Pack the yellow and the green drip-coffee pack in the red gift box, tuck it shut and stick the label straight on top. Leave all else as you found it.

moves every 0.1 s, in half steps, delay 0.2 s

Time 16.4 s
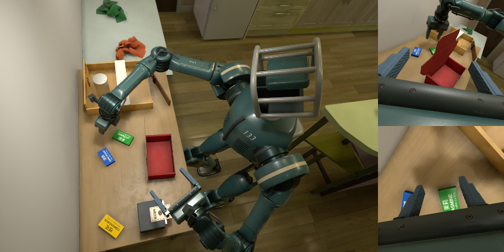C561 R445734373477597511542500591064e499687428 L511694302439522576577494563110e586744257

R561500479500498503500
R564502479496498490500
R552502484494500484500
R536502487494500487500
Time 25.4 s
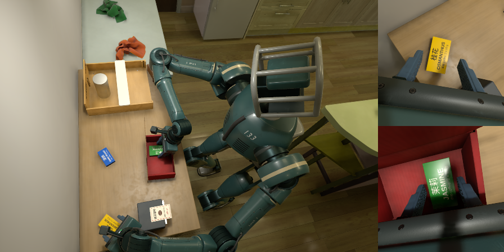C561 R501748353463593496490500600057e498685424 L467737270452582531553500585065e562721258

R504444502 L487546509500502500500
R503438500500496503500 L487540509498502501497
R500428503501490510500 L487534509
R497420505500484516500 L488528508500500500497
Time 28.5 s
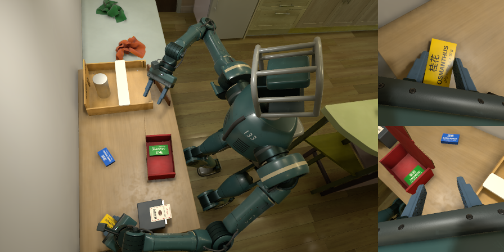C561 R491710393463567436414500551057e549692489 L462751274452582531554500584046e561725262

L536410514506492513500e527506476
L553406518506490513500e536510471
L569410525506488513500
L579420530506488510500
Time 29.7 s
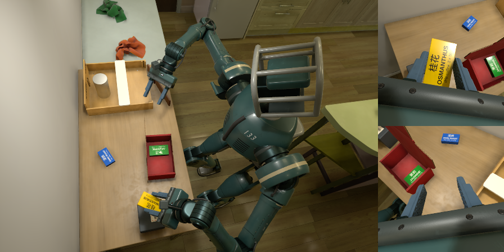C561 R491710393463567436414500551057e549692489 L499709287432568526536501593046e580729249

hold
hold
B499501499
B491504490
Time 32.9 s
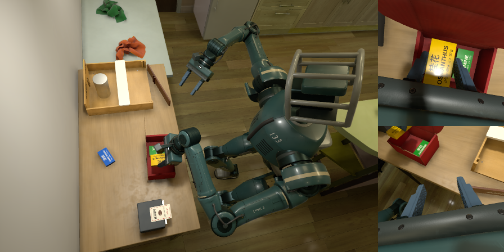C561 R528710410450567445426500568057e605692492 L504730333456590494488500599046e560708273

L498518501500498500500
L498536501
L498548501
L500558500
L500560500
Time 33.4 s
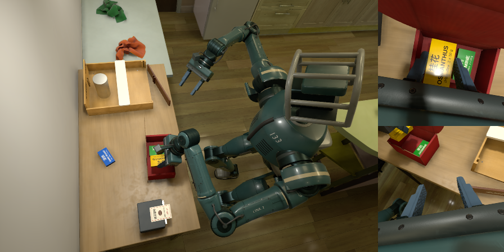C561 R528710410450567445426500568057e605692492 L504734333457590494487500599046e560710273

L500554500
L500542500
L500530500
L500518500500500500511
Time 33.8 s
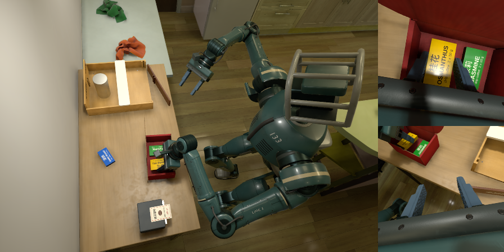C561 R528710410450567445426500568057e605692492 L504746333456590494487500599046e562716272

hold
L499510498
hold
L500500500
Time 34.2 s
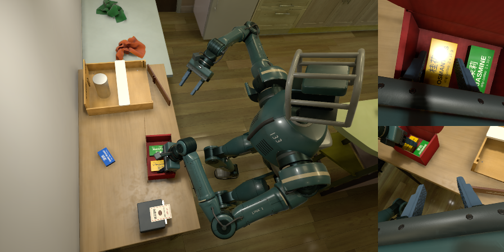C561 R528710410450567445426500568057e605692492 L504751333456590494487501599056e563718272

hold
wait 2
R487498491502494499500 L500490500
R472496480503486497500 L503480500
R449492462505476496500 L503464500
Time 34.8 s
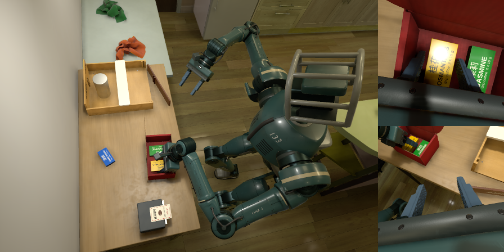C561 R528710410450567445426500568057e605692492 L504751333457590494488500599057e563718272

R431488451505466496471 L504452502
R418486442505460496500 L504442502
R414486440506458498500 L505436503501504502500
R412488438506456498500 L504424505498512504500
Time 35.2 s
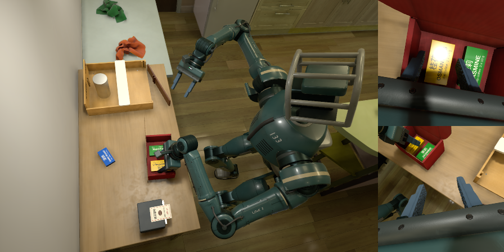C561 R518708403461570440416500554054e589688488 L505744333456590494487500599057e562715272

R414490440509456498500e389476411 L504414505497522508500e492442488
R418498442514458498500 L501404502495534512500e497430476
R426502445523458499500 L503402492495542512471
R440516452528460499500 L504412478498548513500
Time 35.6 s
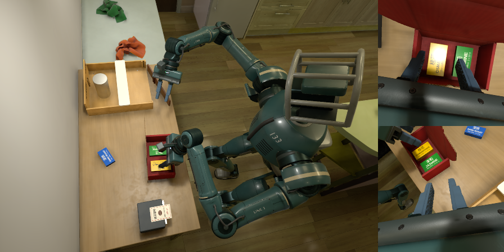C561 R499705391484574434403501525028e563683473 L506728334453588497496501600057e560706272

R455526457530466501500 L503428463499550511500
R473530468523476502500 L499448453502552509500
R484528479515486503500 L495464449504552505500
R493520492507494502500 L490478445503552503500
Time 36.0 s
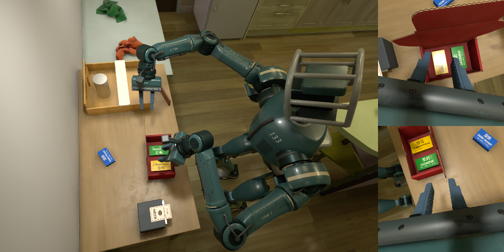C561 R487707381501583445400500498028e545679448 L506711331447584510525504597038e564697262

R499510496 L484488445502552499500
L478498445500552497500
L477504446500552497500
L478510450497552497500
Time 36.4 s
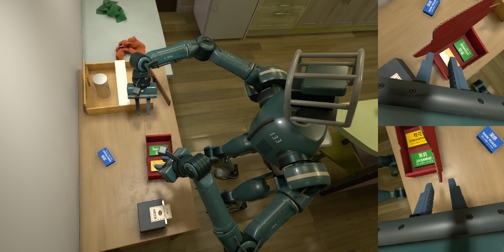C561 R484711377505588453401500489028e543679441 L504704319454582534563503578028e571698252

L478516456495552494500
L479520463492552494500
L482524470490552495500
L486528481490546498500
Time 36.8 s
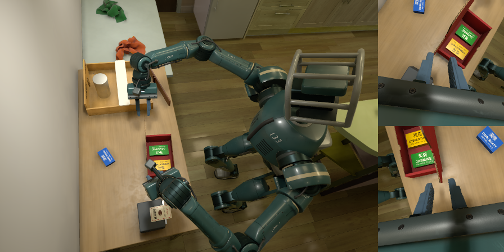C561 R484711377505588453401500489028e543679442 L499706308473584547587501549028e571698252

L491532492490536498500
L494526500492522499500
L495518504496512501500
L498510504
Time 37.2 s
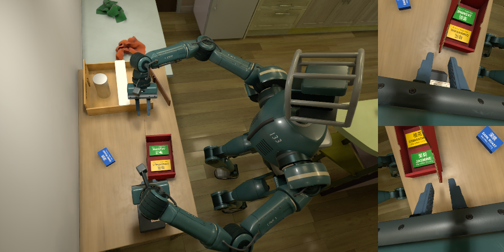C561 R484711377505588453401500489028e543679442 L496712304492587548598499518028e566696258

hold
hold
hold
hold
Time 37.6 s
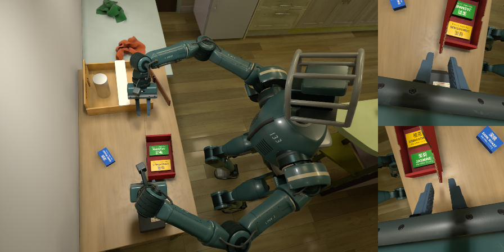C561 R484711377505588453401500489028e543679442 L496714304494588547599500513028e565696259

hold
R498500501
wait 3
R500506497 L500508503
R502514493 L499516508
R505524488 L500526516
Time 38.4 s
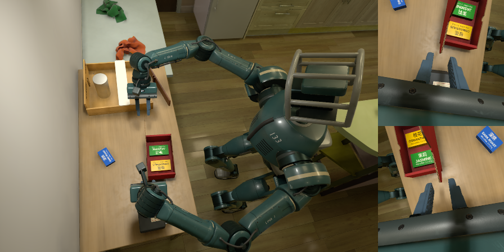C561 R484711377505588453401500489028e543679442 L496714304494588547599500513028e565696259

R505530485 L500534521
R504532483 L500540524
R503530485 L498540523
R503526485 L499534517
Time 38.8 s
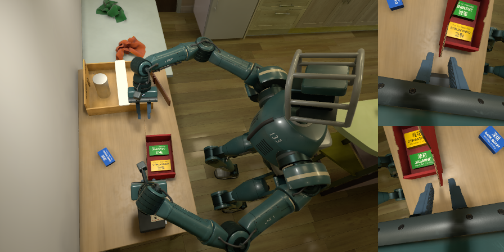C561 R485716375505588453401500489028e542681442 L496719307494588547599500513028e565699259

R502520490500500500472 L499524511500500500472
R500512494 L500514506
R500504497 L498506504
hold
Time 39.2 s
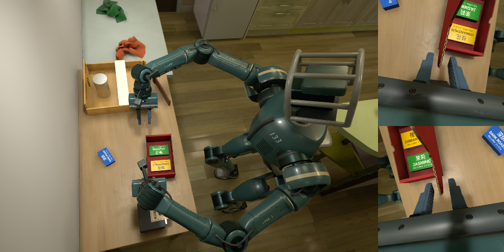C561 R485722372505588453401500489028e542683441 L496726311494588547599500513026e565703260

hold
hold
hold
hold
